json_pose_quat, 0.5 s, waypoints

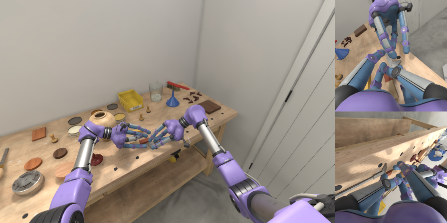R 642 -217 52, 18 74 -65, 47 52 72, 0, tips 0 28 160, 32 5 190, -1 36 190, -32 3 189. L 677 -160 81, -15 -90 -42, -95 2 31, 0, tips 0 -29 159, 32 -5 189, -1 -37 190, -49 -7 192. Camera 100 -36 667, 74 -34 -58, -41 -91 0
{"right": {"position": [0.642, -0.217, 0.052], "rotation": [0.023, -0.259, -0.870, -0.419], "gripper": 0.000, "thumb": [0.000, 0.028, 0.160], "index": [0.032, 0.005, 0.190], "middle": [-0.001, 0.036, 0.190], "ring": [-0.032, 0.003, 0.189]}, "left": {"position": [0.677, -0.160, 0.081], "rotation": [0.467, 0.647, -0.539, 0.271], "gripper": 0.000, "thumb": [0.000, -0.029, 0.159], "index": [0.032, -0.005, 0.189], "middle": [-0.001, -0.037, 0.190], "ring": [-0.049, -0.007, 0.192]}}

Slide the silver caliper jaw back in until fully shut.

{"right": {"position": [0.647, -0.163, 0.042], "thumb": [0.000, 0.029, 0.159], "middle": [-0.001, 0.034, 0.189], "ring": [-0.032, 0.002, 0.189]}, "left": {"position": [0.649, -0.097, 0.111], "rotation": [0.493, 0.630, -0.528, 0.285], "thumb": [0.000, -0.025, 0.163], "index": [0.032, -0.006, 0.189], "middle": [-0.001, -0.035, 0.190], "ring": [-0.032, -0.004, 0.190]}}
